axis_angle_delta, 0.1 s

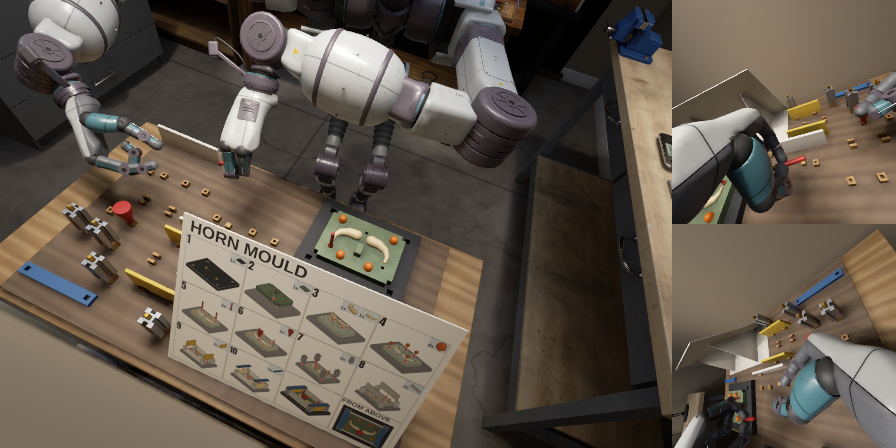R 694 -427 958, -8 98 -17, 76 -4 -64, 9, tips 22 37 153, 24 79 154, 8 54 93. L 675 -253 942, 8 -9 -99, -99 -8 -7, 0, tips 24 -46 133, 28 -66 136, 9 -56 78. Base. Camera 1135 -41 1494, -57 1 -82, -16 98 13

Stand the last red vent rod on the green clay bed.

right position: 0.0 0.0 -0.1; rotation: -0.23 0.88 -0.41 0.1; gripper: 0.9; thumb: 0.0 0.0 0.0; index: 0.0 0.0 0.0; middle: 0.0 0.0 0.0
left position: 0.8 -4.8 -0.2; rotation: -0.82 -0.39 0.43 4.0; gripper: 0.0; thumb: 0.2 -0.9 -0.5; index: 0.2 0.9 -0.5
base: 0.0 0.0 0.0
